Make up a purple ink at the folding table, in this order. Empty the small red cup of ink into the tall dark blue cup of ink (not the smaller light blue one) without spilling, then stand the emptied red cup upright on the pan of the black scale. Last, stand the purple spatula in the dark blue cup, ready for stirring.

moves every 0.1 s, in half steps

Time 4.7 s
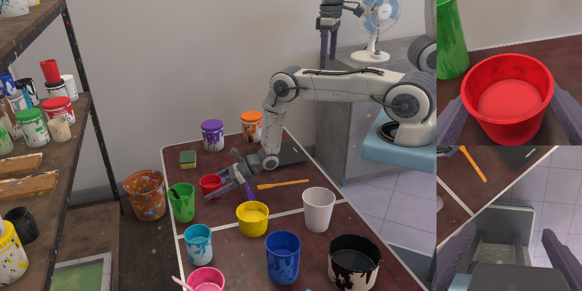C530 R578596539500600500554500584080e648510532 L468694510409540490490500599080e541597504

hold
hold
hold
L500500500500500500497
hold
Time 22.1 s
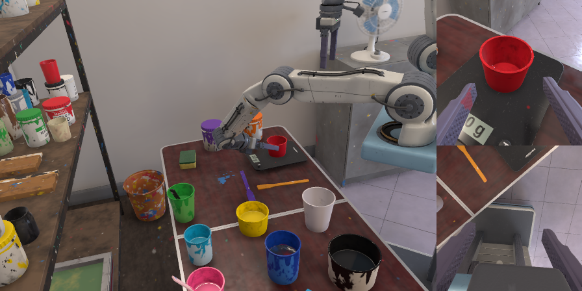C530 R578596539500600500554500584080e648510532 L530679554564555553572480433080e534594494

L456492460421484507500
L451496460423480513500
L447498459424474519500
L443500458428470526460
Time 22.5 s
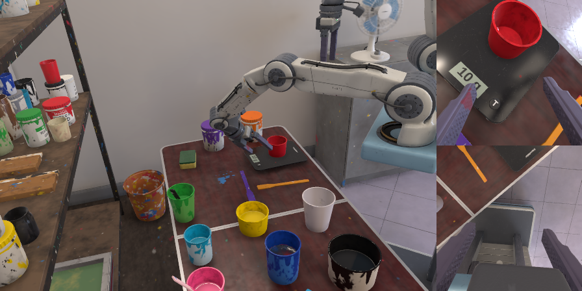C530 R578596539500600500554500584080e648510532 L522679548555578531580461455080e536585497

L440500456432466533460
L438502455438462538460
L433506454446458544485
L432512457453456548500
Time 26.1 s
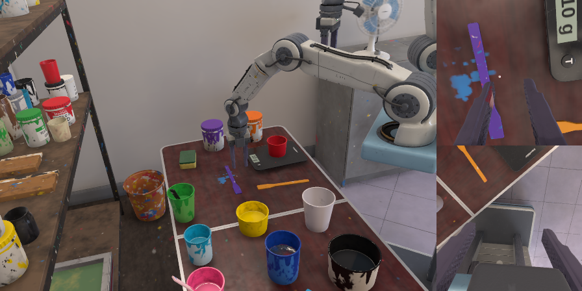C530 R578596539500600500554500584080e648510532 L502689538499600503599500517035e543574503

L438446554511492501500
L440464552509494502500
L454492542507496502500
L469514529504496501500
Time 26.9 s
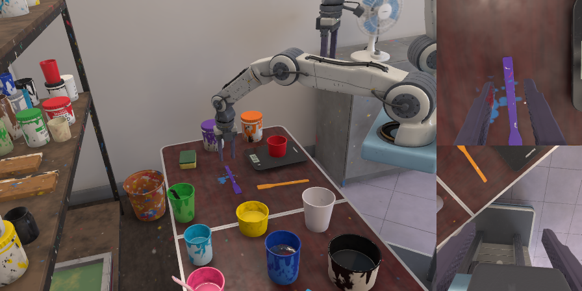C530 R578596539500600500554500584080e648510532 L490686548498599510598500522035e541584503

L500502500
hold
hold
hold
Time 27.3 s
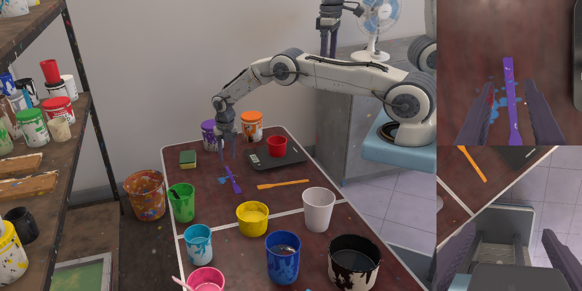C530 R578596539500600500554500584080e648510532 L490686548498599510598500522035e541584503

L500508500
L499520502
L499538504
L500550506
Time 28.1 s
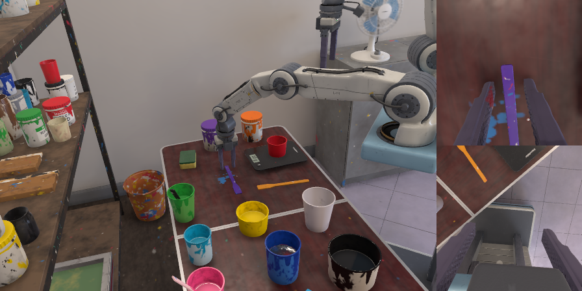C530 R578596539500600500554500584080e648510532 L490696549498599510598500522035e541595504

hold
L500508500
hold
hold
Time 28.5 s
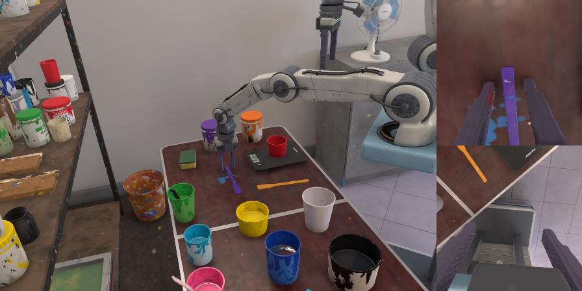C530 R578596539500600500554500584080e648510532 L490698549498599510598500522035e541597504

L500502500
L500504500
L500506500
L500508500
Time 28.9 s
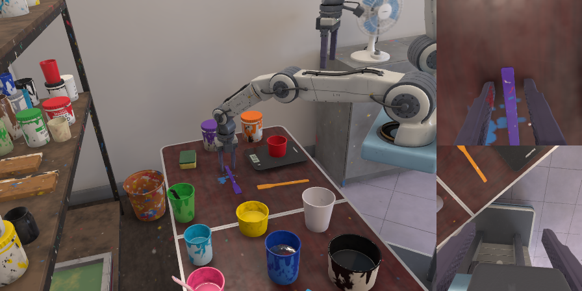C530 R578596539500600500554500584080e648510532 L490698549498599510598500522035e541598504

L500508500
L500500500
hold
hold
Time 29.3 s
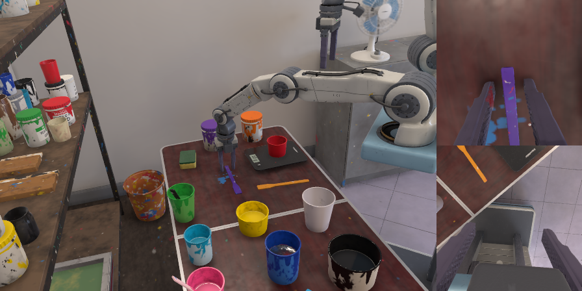C530 R578596539500600500554500584080e648510532 L490698549498599510598500522034e541598504

hold
hold
hold
L500500500500500500466
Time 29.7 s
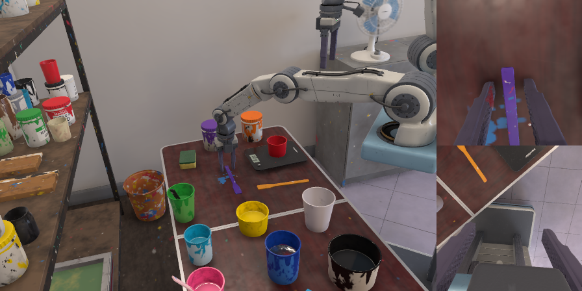C530 R578596539500600500554500584080e648510532 L490698549498599510598500522034e541598504

hold
hold
hold
hold
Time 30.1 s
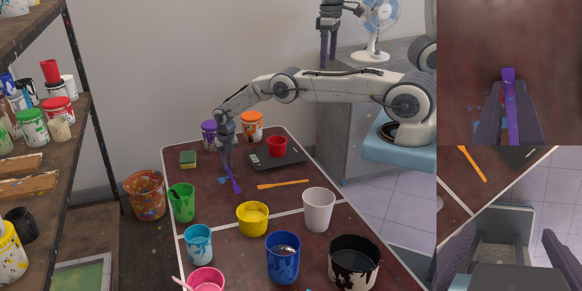C530 R578596539500600500554500584080e648510532 L490698549498599510598500522013e541598504

L500490500
L502476499
L505450495
L509426489
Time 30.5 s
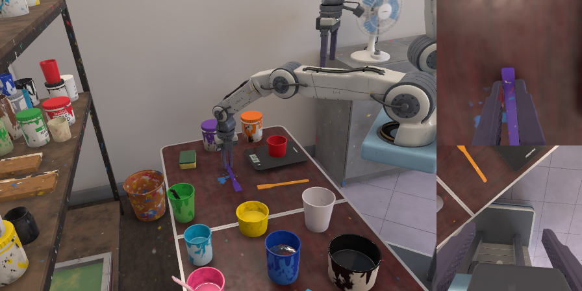C530 R578596539500600500554500584080e648510532 L490694549498599510598500522013e541594504

L513422486
L513434486
L510458491
hold
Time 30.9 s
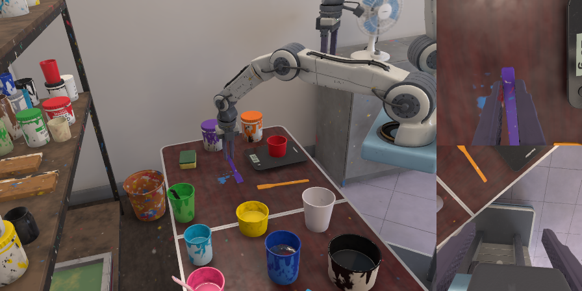C530 R578596539500600500554500584080e648510532 L492684547498599510598500522013e541580503

hold
L502498499
hold
hold
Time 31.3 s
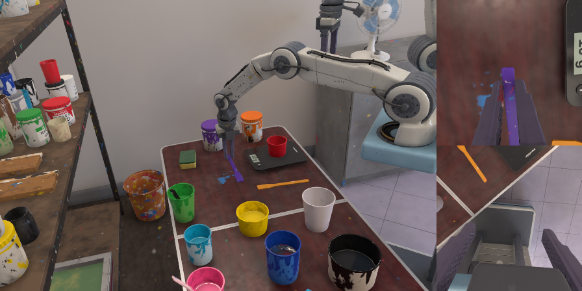C530 R578596539500600500554500584080e648510532 L492684547498599510598500522013e541579503

L502486499499502498500
L502470493499504496500
L513452465495508489500
L525440433493514481500
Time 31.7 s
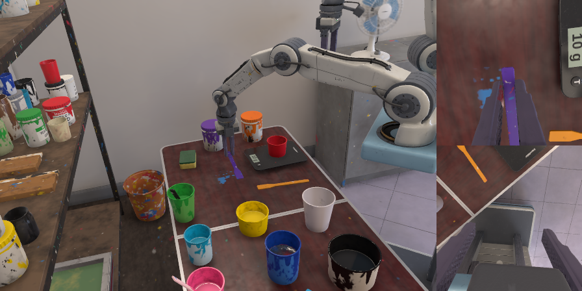C530 R578596539500600500554500584080e648510532 L493679545501600509598497520013e541576502

L540434396494520472500
L550432372497526468500
L556434358504528463500
L559436353508528462500
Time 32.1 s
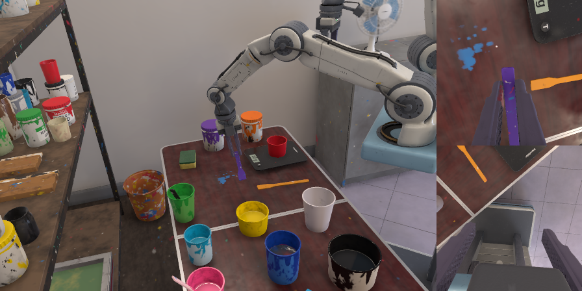C530 R578596539500600500554500584080e648510532 L501668525519598507598481506013e540563493

L559436353517528462500
L559436353523526463500
L559436355530526465500
L557434355537524467500
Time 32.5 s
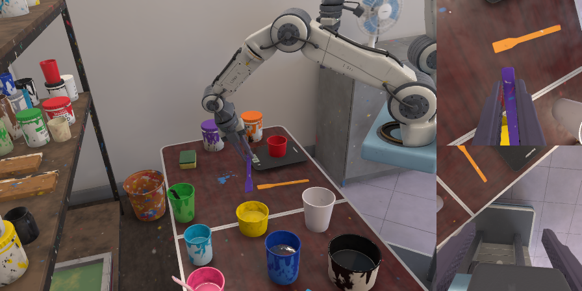C530 R578596539500600500554500584080e648510532 L510658501539591515592463488013e538552477

L556434358542522472500
L556432358547520476500
L555434360553518481500
L553432361558516486500
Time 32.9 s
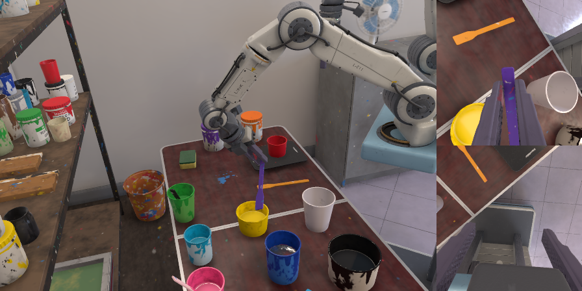C530 R578596539500600500554500584080e648510532 L519647479552579533585458468013e538546458

L551432361562514491500
L549432362566510498500
L549432362568506504500
L547434364569504510500
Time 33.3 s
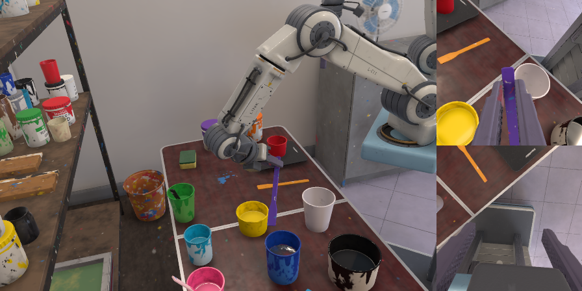C530 R578596539500600500554500584080e648510532 L527636456555562556582472450013e541544437

L542440374564502515500
L538450390557500517500
L528468415544498515500
L521486440530498510500
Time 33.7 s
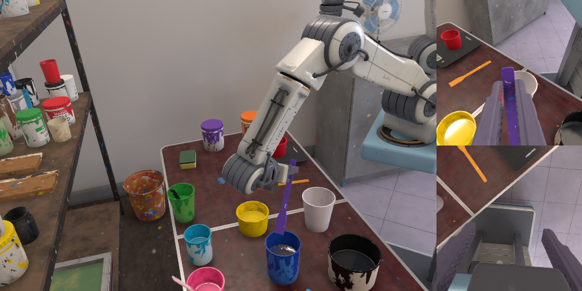C530 R578596539500600500554500584080e648510532 L532629440550548572584494446013e546546420

L512498468
L504500484507500502500
L501500496
hold
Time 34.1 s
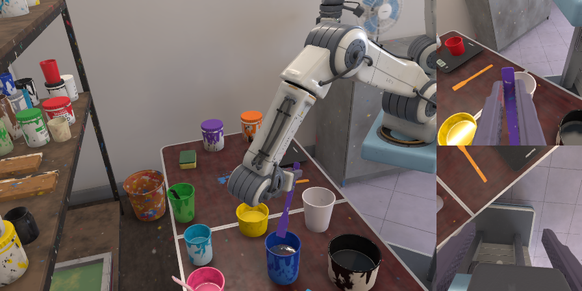C530 R578596539500600500554500584080e648510532 L534629436548544576584500446013e547549416

hold
L499514498
L497530497
L494558493
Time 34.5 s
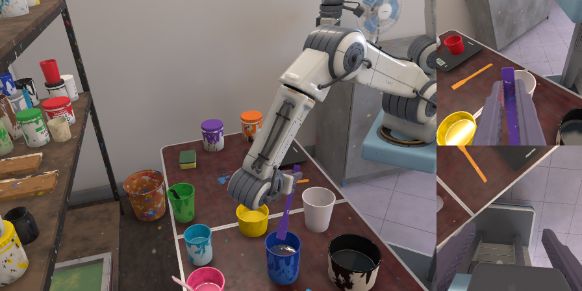C530 R578596539500600500554500584080e648510532 L533631436548544576584500446013e546550415

L493578491501500502500
L493594490
L492598488
L493592490
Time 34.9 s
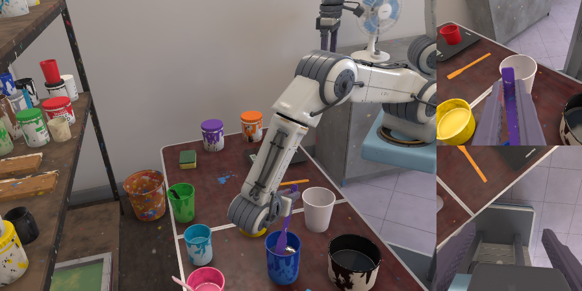C530 R578596539500600500554500584080e648510532 L532646434548544576584501446013e542560412

L493582491
L496568495
L497556497
L499544498
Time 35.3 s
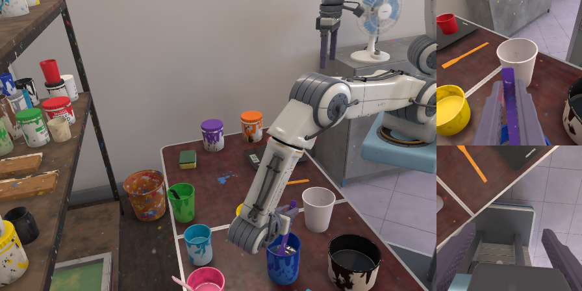C530 R578596539500600500554500584080e648510532 L532656433548544576584501446013e539570410

L499536498
L499526498
L500520500
hold
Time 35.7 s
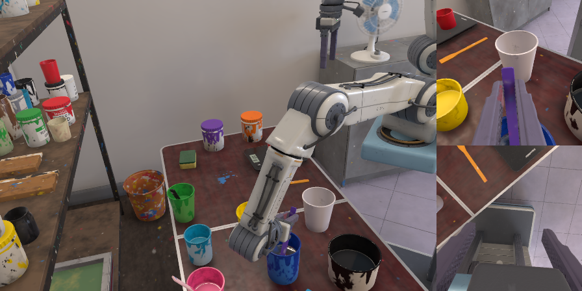C530 R578596539500600500554500584080e648510532 L532661433548544576584501446013e538574409

hold
hold
hold
L500500500
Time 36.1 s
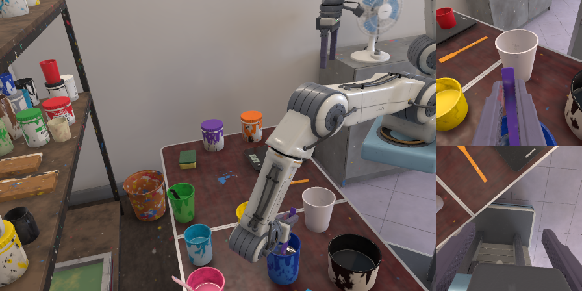C530 R578596539500600500554500584080e648510532 L531662433548544576584501446013e538575409

L500502500
L500504500
L500506500
L500508500
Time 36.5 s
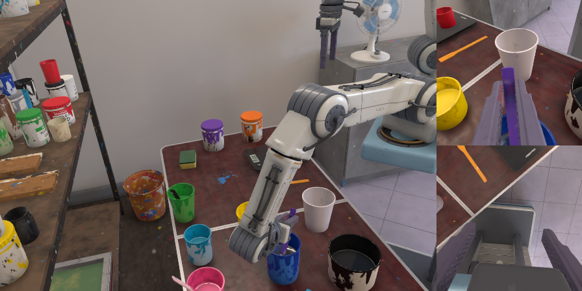C530 R578596539500600500554500584080e648510532 L531662433548544576584501446013e538575409

L500508500
L500500500
L501498502
hold
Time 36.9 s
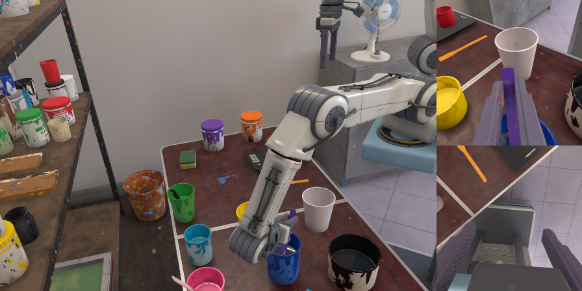C530 R578596539500600500554500584080e648510532 L531663433548544576584501446013e538576409

hold
hold
hold
hold
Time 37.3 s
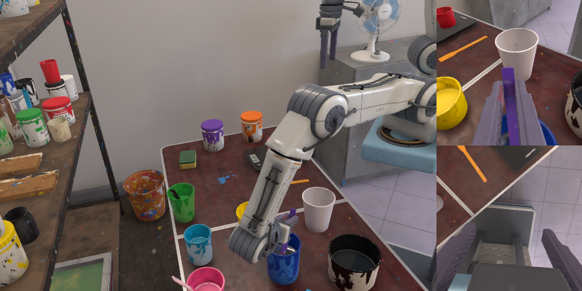C530 R578596539500600500554500584080e648510532 L531662433548544576584501446013e538576409

L500500500500500500519
hold
hold
hold
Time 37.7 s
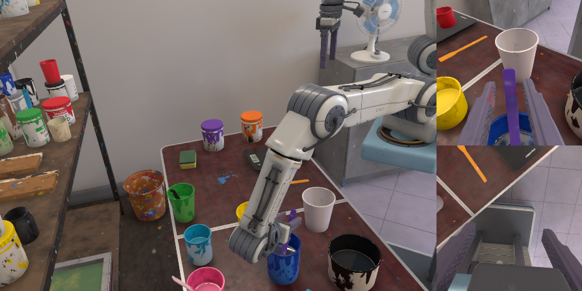C530 R578596539500600500554500584080e648510532 L531662433548544576584501446032e538576409

L496496495
L489488482
L478472467
L467450447
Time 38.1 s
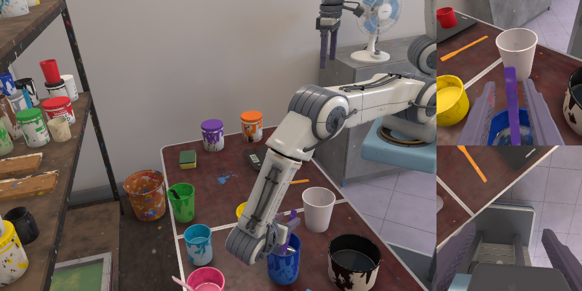C530 R578596539500600500554500584080e648510532 L529660430548544576584501446032e538576408

L463434442500500500540
L469434448500500500540
L480450466500500500536
L489470482
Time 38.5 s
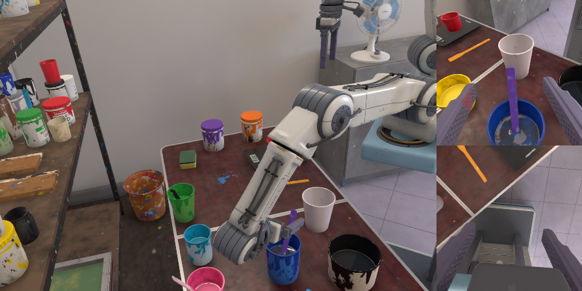C530 R578596539500600500554500584080e648510532 L525650422548545576584501446080e540575406

hold
hold
hold
hold
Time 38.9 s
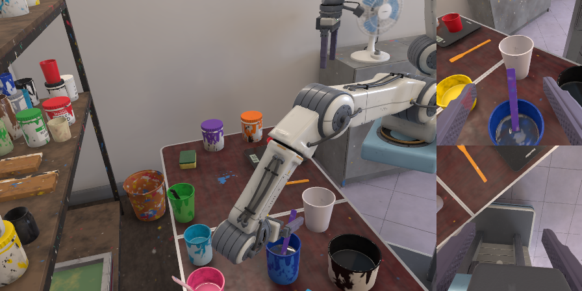C530 R578596539500600500554500584080e648510532 L524649422548544576584501446080e540575406

hold
hold
hold
hold
